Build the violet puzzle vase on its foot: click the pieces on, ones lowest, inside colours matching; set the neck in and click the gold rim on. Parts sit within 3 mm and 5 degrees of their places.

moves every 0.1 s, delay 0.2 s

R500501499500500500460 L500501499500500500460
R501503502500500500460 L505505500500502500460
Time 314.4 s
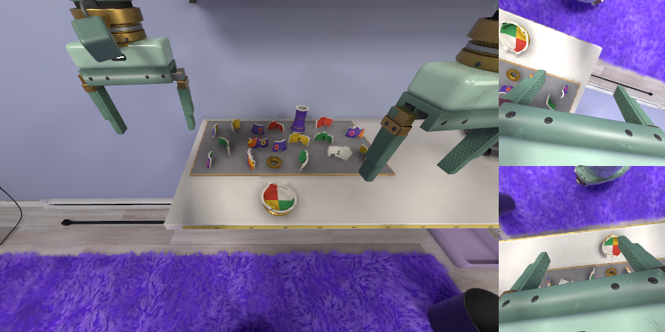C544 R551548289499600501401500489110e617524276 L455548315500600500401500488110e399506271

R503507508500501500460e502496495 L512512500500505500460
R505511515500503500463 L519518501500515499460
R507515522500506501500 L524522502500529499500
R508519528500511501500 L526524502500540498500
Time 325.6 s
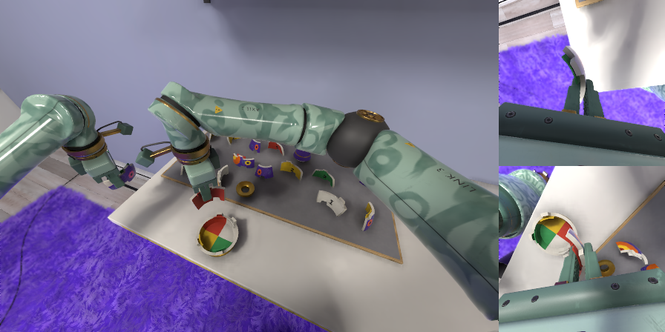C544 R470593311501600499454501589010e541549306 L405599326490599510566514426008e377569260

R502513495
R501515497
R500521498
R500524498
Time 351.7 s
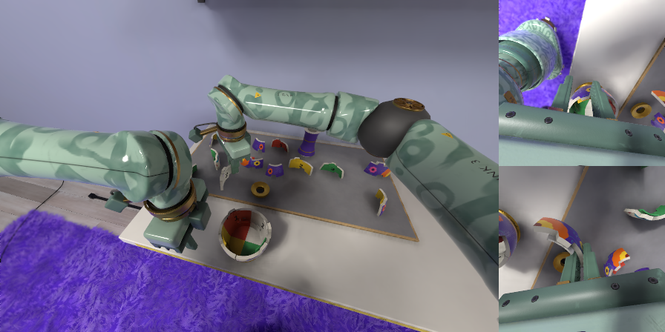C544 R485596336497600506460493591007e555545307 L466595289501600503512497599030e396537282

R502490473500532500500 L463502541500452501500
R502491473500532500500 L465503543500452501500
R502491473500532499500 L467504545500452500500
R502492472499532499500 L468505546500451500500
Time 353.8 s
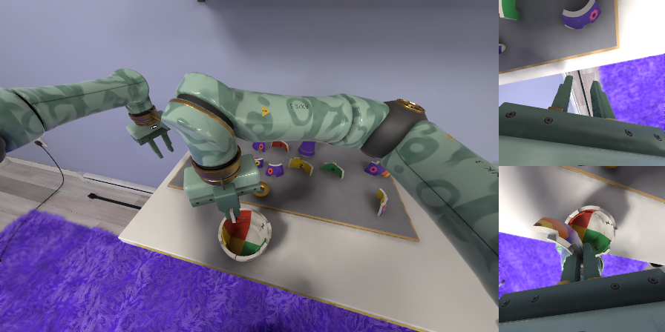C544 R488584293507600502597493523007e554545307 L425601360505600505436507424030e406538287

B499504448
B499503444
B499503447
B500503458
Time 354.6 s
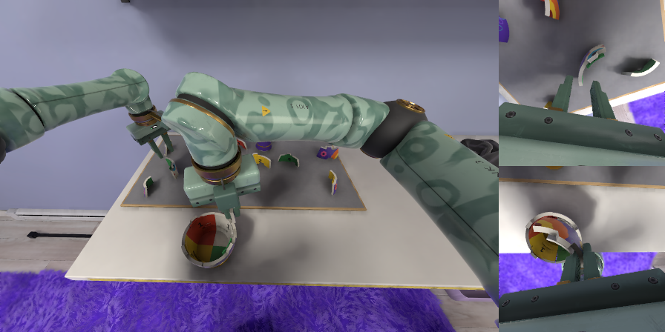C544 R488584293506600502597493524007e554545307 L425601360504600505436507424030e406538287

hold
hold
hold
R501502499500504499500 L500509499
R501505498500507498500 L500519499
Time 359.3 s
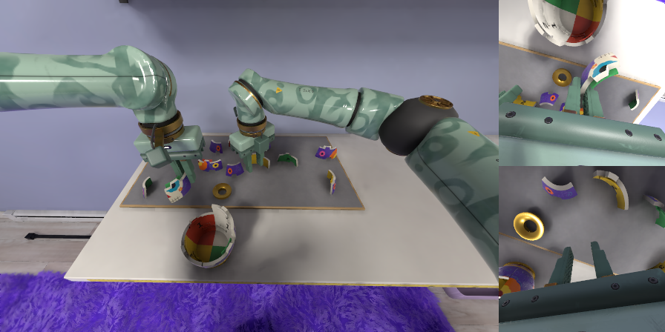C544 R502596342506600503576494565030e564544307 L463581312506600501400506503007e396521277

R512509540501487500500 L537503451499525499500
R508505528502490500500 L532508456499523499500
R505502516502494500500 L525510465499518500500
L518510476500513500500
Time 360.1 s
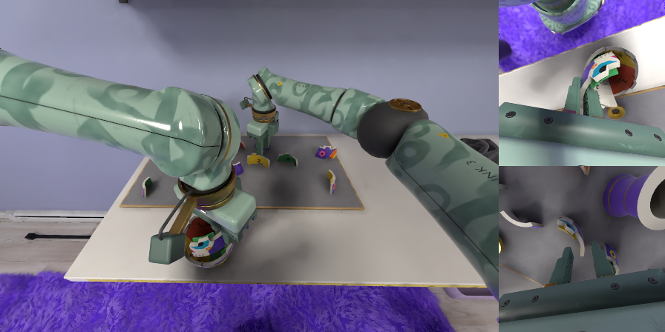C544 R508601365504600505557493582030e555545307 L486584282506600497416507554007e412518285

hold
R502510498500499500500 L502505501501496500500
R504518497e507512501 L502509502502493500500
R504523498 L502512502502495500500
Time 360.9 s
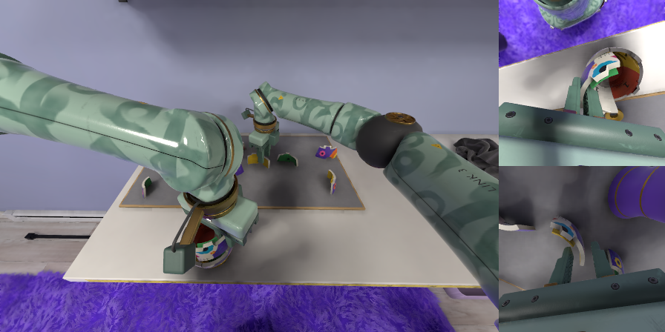C544 R510610364504600505556493582030e556551307 L487590282506600499413506548007e413520286

R500507500 L499515501
L499511500
R500502500 L499509500
R500501500 L500506500
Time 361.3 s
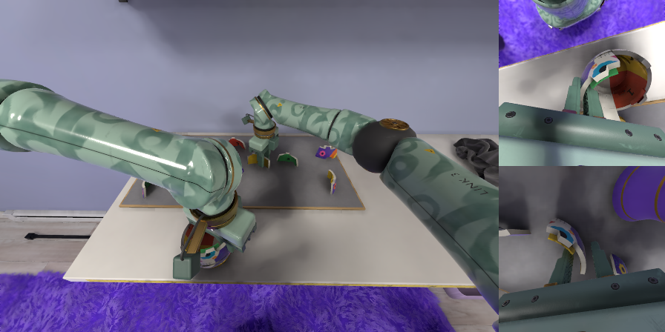C544 R510614364504600505556493582030e556553307 L486598283506600499413506548007e413526288

hold
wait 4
R501500500
hold
hold
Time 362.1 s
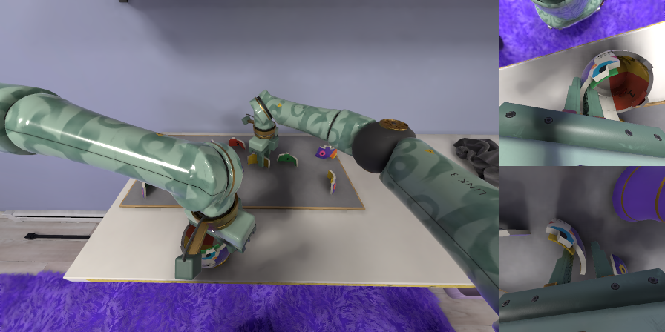C544 R510614364504600506556493582030e556554307 L486599283506600499413505548007e414527288

R500501500
hold
R500501500500500500470
L500506499
R500501499 L500508499
hold
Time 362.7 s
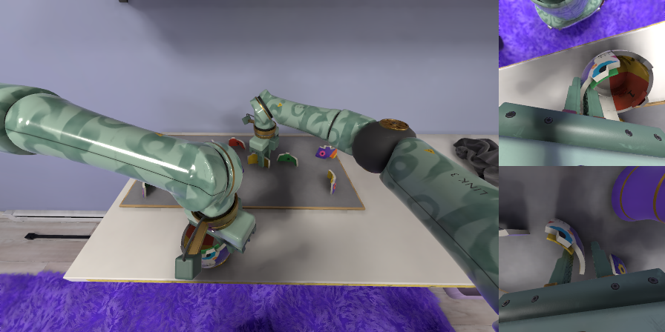C544 R510614365504600506556493582025e556553307 L486599283506600499413505548007e414527288

hold
L500504500
L500502500
L500501499
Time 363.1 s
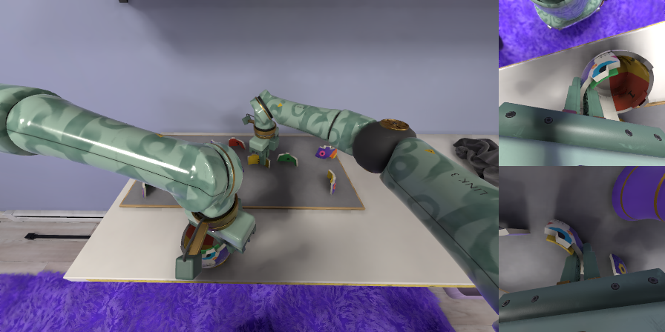C544 R510614364504600506556493582007e556554307 L486599283505600499413505548007e414527288

R500501500500500500500
hold
hold
L501501499500500499523
hold
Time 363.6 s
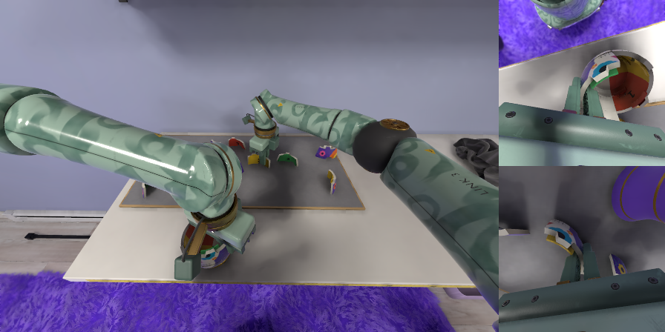C544 R510614364504600505556494582007e556553307 L486599283506600499413505548007e414527288

L500501500
hold
L500500500
L499493500
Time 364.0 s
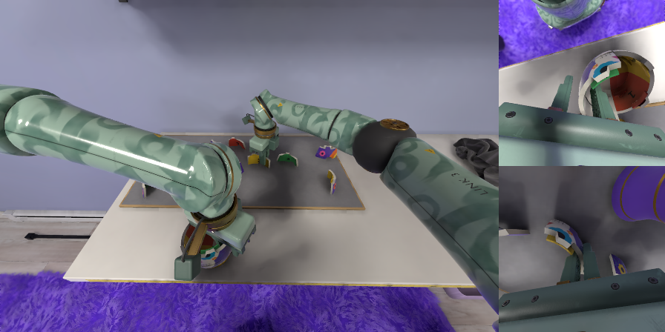C544 R510614364504600505556493582007e556553307 L486599283506600499413506548030e413527288

L499485500
L499478499
R500500500 L497474501
R500493500 L488476509e485488490
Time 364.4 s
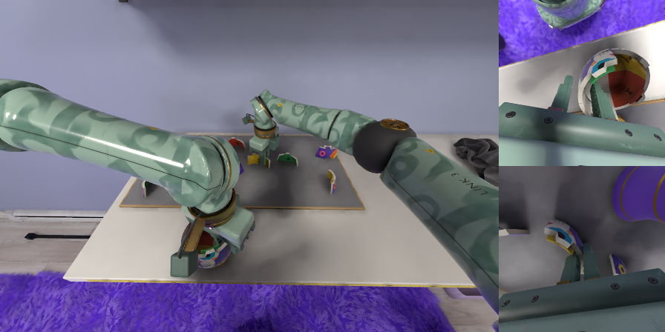C544 R510614364504600505556493582007e556553307 L486596283507600499413506548030e412525287

R499484499500499500500 L477482519
R498472496500495500500 L467494531500502500500
R496461493500488500500 L461505540500504500500
R491455484499474500500 L459512544500504501500
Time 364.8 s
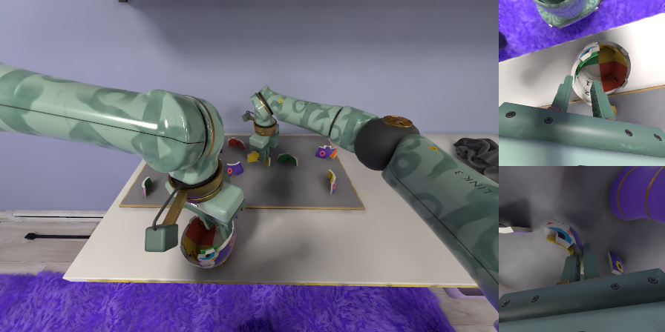C544 R510611364504600506556493583007e556551307 L480585288507600499413506548030e406520283

R486454474499462500500 L460515545500504501500
R481461466499455500500 L463517547500505501500
R478470459499453500500 L466518549500505501500
R475478455499453500500 L469518551501504501500
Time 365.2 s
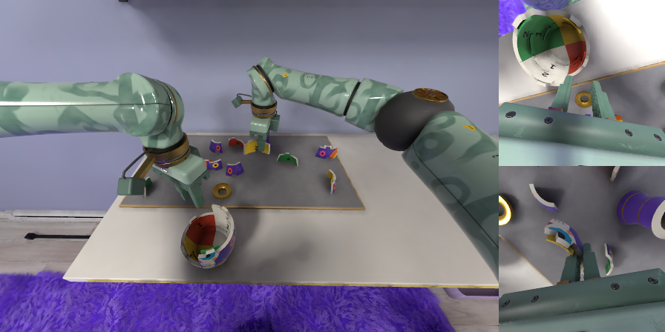C544 R506592358501600507522493597007e561539307 L463588306507600498416507554030e394529279

R474483453499452500500 L472517553501504501500
R473489451499452500500e497490498 L476515555501504501500
R472494450498452500500 L481514557501504500500
R472497450498452500500 L489512554501504501500
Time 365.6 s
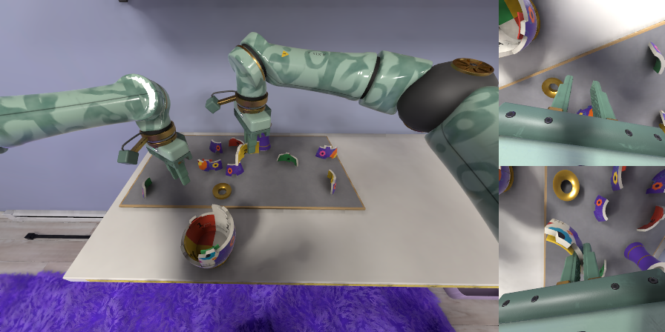C544 R496580339497600507453492588007e564531306 L449596328506600496420507559030e394537281

R472499450499452500500 L496508548502503501500
R472502449499453501500 L501504535502502501500
R472504449499452501500 L503503522
R472505449499452500500 L503502512
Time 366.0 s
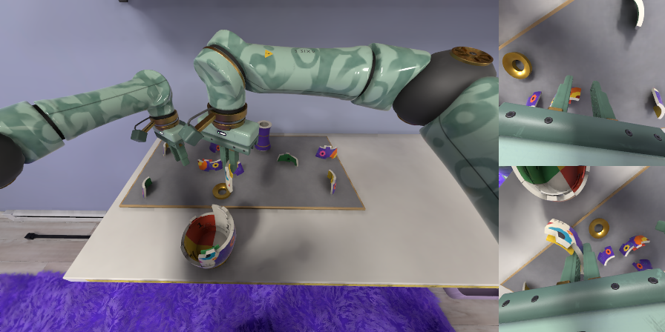C545 R483579318494600503406494535007e559528305 L443600351506600495423508564030e409544289

R473507450499454500500e470500497 L502501504
R476508455499458501500 L501501500501501500500
R480508462499463501500
R485506472500473500500
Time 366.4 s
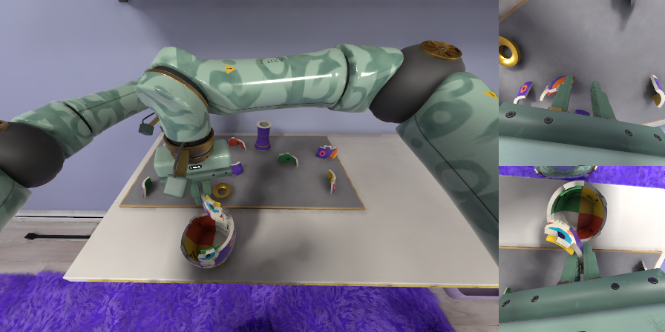C544 R471580296494600498407494464007e547527304 L443601357505600495424507564030e417545292

R490505482500483500500
R496503491500492500500
hold
L501500500
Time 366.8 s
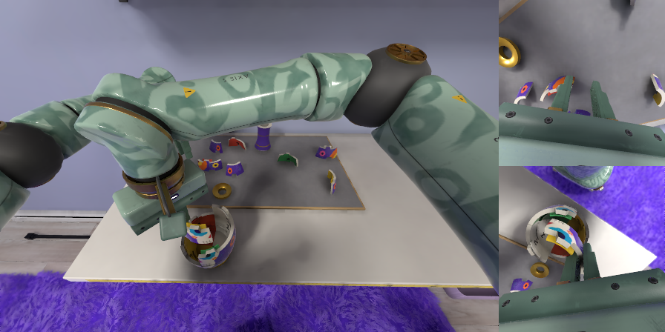C544 R464583283495600496430494429007e538527302 L443601357505600496424507565030e417545292

hold
B500501499
B498506491
B496515477
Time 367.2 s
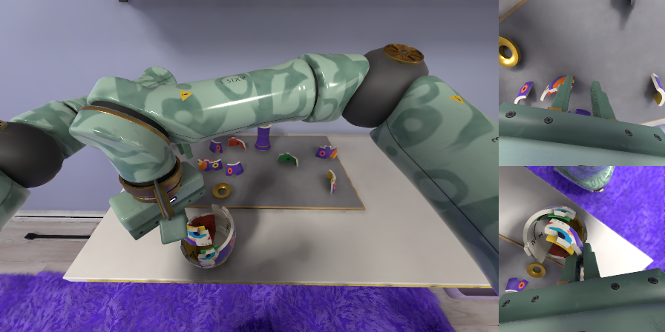C544 R464583283495600495431494428007e538527302 L443601357505600496424507565030e417545291

R499501499500500500500 B494525462
B492534449
R499501499 B491541439
B490544434
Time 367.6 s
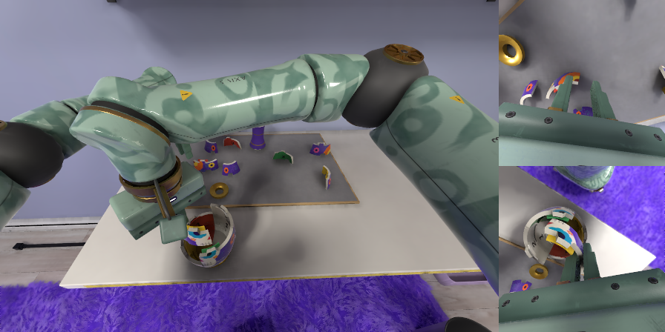C544 R464583283495600495431493428007e537527302 L443600357505600496424507565030e417545291

B490545433
B490542437
B491536445
B493529457
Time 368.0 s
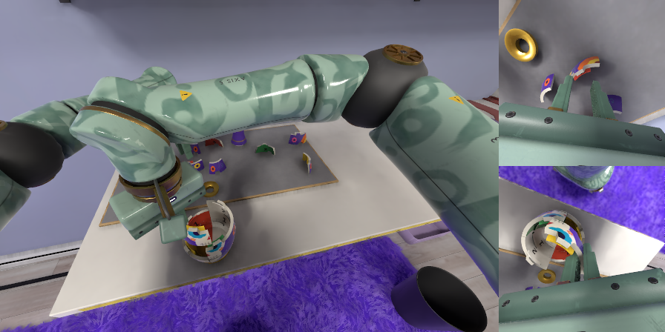C544 R464583283495600495431493428007e538527303 L443600357505600496424507565030e417545292

B495519472
hold
hold
hold
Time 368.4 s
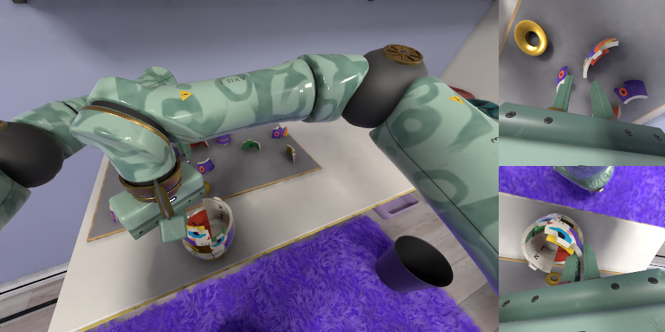C544 R464583283496600495431494428007e538527302 L444601357505600496424507565030e417545292

hold
hold
R495504498501502500500 L496502497500498500500
R491508498501504501500 L492505494500497500500
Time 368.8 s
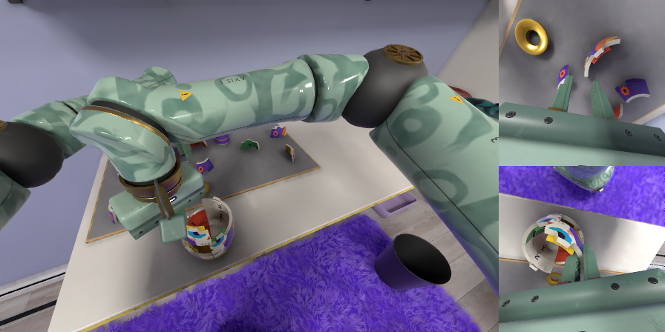C544 R464583283495600495431493428007e538527302 L443601357505600496424507565030e417545291

R493511498 L492513493500498500500
R498514500500501500500 L495521495500498500500
R501521501 L499526497
R501525501 L501527498
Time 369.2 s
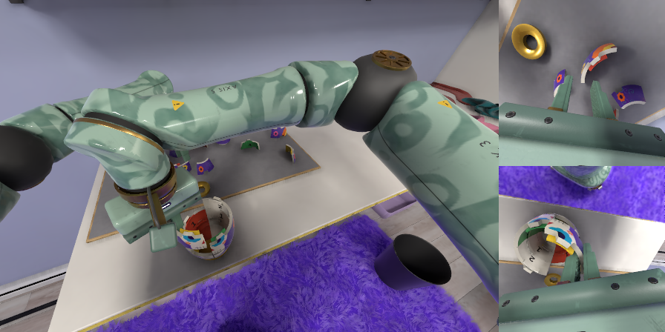C544 R462586282495600496429494430007e535529302 L441603356505600496423507563030e413546290

R501522501 L501520498
R501516501 L501512499
R501511500
R501508500
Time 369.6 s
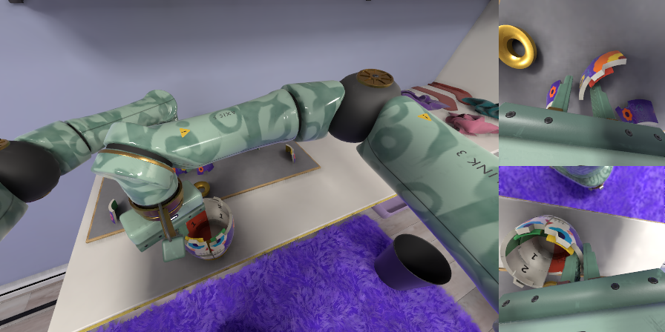C544 R462595283495600496429494430007e535534303 L441613354506600496422507562030e412552290

R501505500 L500501499
hold
hold
hold
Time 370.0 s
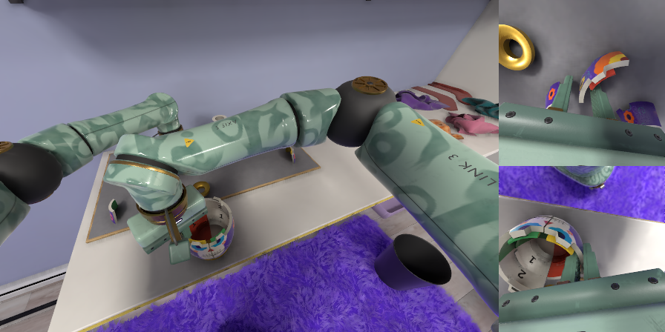C544 R462598284495600496429494430007e535536303 L441615355505600496422507562030e412552290

R500506499 L500501500500500500470
R500509499
hold
L500501501
R500505499
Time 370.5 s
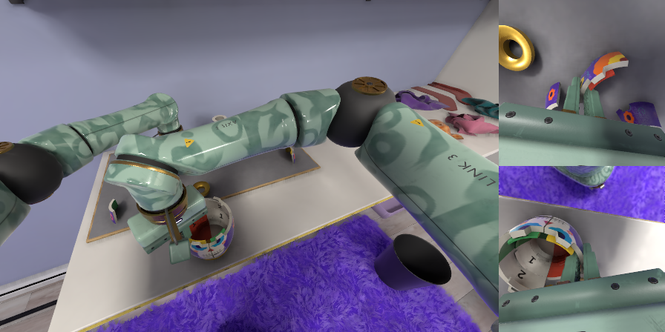C544 R462599284495600496429494430007e535536304 L441615355505600496422507562007e412553290

R500502499 L500501500
hold
hold
hold
